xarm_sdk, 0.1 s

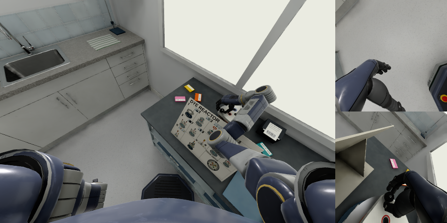R 537 -326 979, 0 -1 -100, 63 78 -1, 27, tips 15 26 124, 24 68 125, 6 68 126, -10 40 65, -21 39 59. L 29 467 594, -38 -44 -81, -38 -72 57, 96, tips 15 12 123, 21 -106 124, 4 -106 125, -13 -107 122, -28 -104 102. Base. Camera 104 3 1571, 57 2 -82, 4 -100 0
right.set_servo_cartesian([536.8, -325.5, 979.5, -179.7, 0.2, 141.0])
right.set_gripper_position(236)
right.move_thumb(15.1, 26.0, 124.0)
right.move_index(24.1, 67.5, 125.4)
right.move_middle(6.5, 67.9, 125.5)
right.move_ring(-10.1, 40.5, 65.3)
right.move_little(-21.2, 38.9, 59.2)
left.set_servo_cartesian([29.0, 467.3, 594.0, 144.7, 6.3, -32.2])
left.set_gripper_position(850)
left.move_thumb(15.1, 12.0, 123.1)
left.move_index(21.1, -105.7, 124.2)
left.move_middle(4.0, -106.2, 125.3)
left.move_ring(-12.5, -106.9, 121.5)
left.move_little(-28.1, -104.4, 102.2)
base.move(0.0, 0.0, 0.0)

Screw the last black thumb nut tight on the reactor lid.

right.set_servo_cartesian([536.0, -326.4, 979.8, -180.1, -0.1, 165.0])
right.set_gripper_position(231)
right.move_thumb(15.0, 27.1, 124.0)
right.move_index(24.1, 67.9, 125.4)
right.move_ring(-10.1, 40.5, 65.4)
right.move_little(-20.7, 39.0, 59.4)
left.set_servo_cartesian([29.0, 467.4, 594.1, 144.7, 6.3, -32.2])
base.move(-0.1, 0.1, 0.0)
